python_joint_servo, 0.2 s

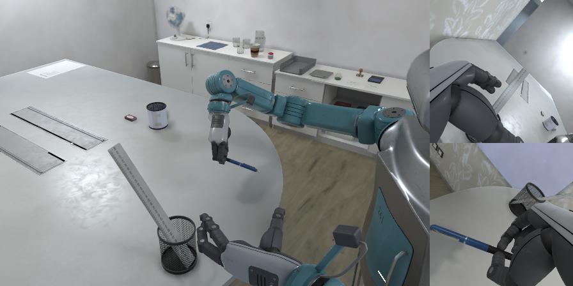R joints 84 41 -46 80 101 -97 -39, 530 -220 101, -9 1 -100, 18 98 0, 0, tips 18 35 106, 19 55 108, 6 44 68. L joints 46 41 6 126 80 -71 89, 479 187 269, 11 -99 -12, -99 -13 10, 96, tips 15 12 123, 21 -106 124, 4 -106 125. Torso joints 272. Camera 488 581 642, 7 -86 -51, -100 -7 -1
right.servo_j([1.461, 0.717, -0.809, 1.389, 1.766, -1.686, -0.686])
right.gripper.move(0.000)
right.move_thumb(0.018, 0.035, 0.106)
right.move_index(0.019, 0.055, 0.108)
right.move_middle(0.006, 0.044, 0.068)
left.servo_j([0.799, 0.721, 0.103, 2.203, 1.402, -1.234, 1.552])
left.gripper.move(0.096)
left.move_thumb(0.015, 0.012, 0.123)
left.move_index(0.021, -0.106, 0.124)
left.move_middle(0.004, -0.106, 0.125)
torso.move(0.272)

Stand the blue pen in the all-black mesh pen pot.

right.servo_j([1.527, 0.657, -0.813, 1.468, 1.670, -1.619, -0.628])
right.gripper.move(0.001)
right.move_thumb(0.018, 0.037, 0.105)
right.move_index(0.020, 0.052, 0.107)
right.move_middle(0.006, 0.044, 0.067)
